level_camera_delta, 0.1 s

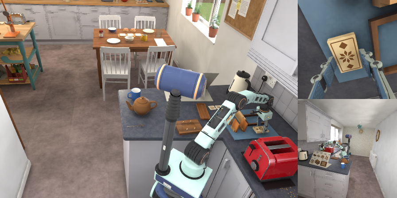R 905 1053 1147, 28 96 5, -17 0 98, 57. Base. Camera 2020, 4 59 80, 100 -7 0

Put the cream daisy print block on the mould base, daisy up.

R500469500500500500489 B500500500
